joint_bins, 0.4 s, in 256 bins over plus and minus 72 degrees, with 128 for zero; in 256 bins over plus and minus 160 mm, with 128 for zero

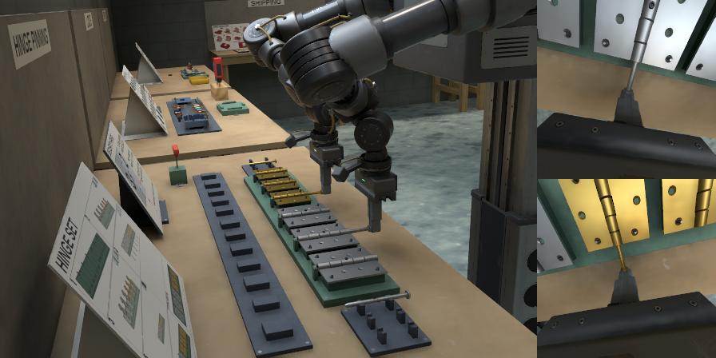R joints 73 22 -119 124 -68 -32 6, 303 -175 37, -1 0 -100, 7 -100 0, 0. L joints 74 2 -124 122 -68 -31 32, 268 87 37, -1 0 -100, 6 -100 0, 0. Torso joints 923. Base. Camera 652 1135 514, -14 -94 -31, -98 17 -6

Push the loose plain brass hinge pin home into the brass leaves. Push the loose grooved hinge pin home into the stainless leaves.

130 129 130 122 129 133 121 1 130 132 130 122 131 133 117 0 128 128 128 128
